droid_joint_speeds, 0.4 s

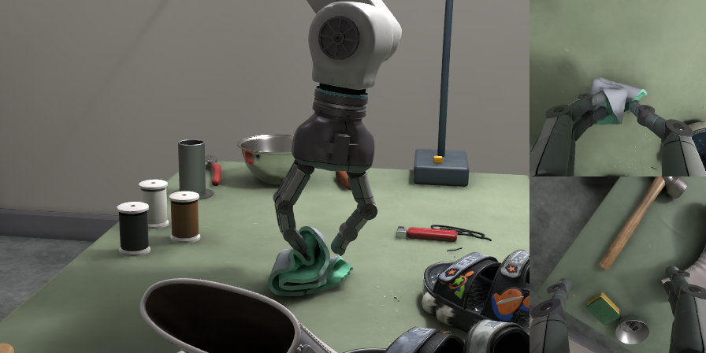R joints 84 2 -84 63 71 -86 -30, 677 35 144, 0 0 -100, 0 100 0, 126, tips 0 -75 146, 12 74 147, -12 74 147. L joints 19 99 -59 82 -60 47 34, 336 647 50, -6 -12 -99, 45 89 -13, 30, tips 0 24 145, 12 -23 147, -12 -22 146. Torso joints 172. Camera 1051 92 367, -80 54 -26, 56 83 0

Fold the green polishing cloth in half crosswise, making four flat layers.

[0.00, 0.00, 0.00, 0.00, 0.00, 0.00, 0.00, 0.00, 0.000, 0.000, 0.000, 0.000, 0.000, 0.000, 0.000, 0.000, 0.000, 0.01, 0.02, 0.04, -0.06, -0.04, 0.01, 0.01, 0.74, 0.000, -0.005, -0.001, 0.000, 0.009, 0.000, 0.000, 0.000, 0.000, 0.000]
